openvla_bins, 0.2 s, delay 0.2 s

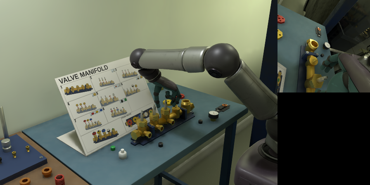R 112 46 1242, 1 92 38, 96 -12 24, 49, tips 13 14 124, 25 77 125, 7 78 125, -10 42 58, -22 41 52. Base. Camera 632, -1 -92 -38

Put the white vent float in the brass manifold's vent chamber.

120 121 110 129 110 117 131 128 129 128 128 128 128 128 128 128 128 128 129 128 129 130 128 128 128
